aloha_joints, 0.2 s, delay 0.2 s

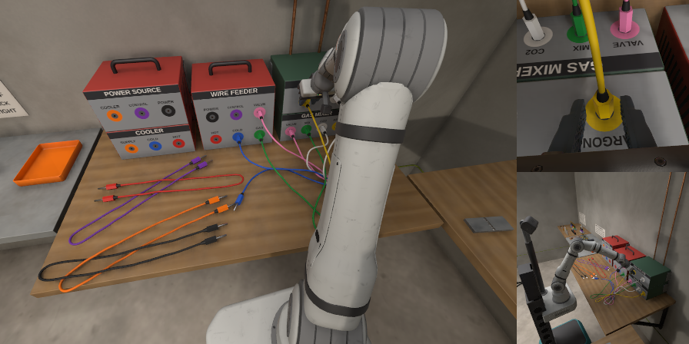R joints 24 23 96 27 28 -40, 682 -227 192, 60 -3 -80, 7 100 1, 34. Torso joints 442. Base. Head -15 47. Camera 1 130 624, 66 -17 -73, -25 -97 0
[0.422, 0.405, 1.670, 0.471, 0.496, -0.705, 0.31, 0.442, 0.000, 0.000, 0.000, -0.256, 0.815]

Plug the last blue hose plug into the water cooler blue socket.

[0.421, 0.393, 1.662, 0.443, 0.520, -0.687, 0.31, 0.442, 0.000, 0.000, 0.000, -0.255, 0.815]
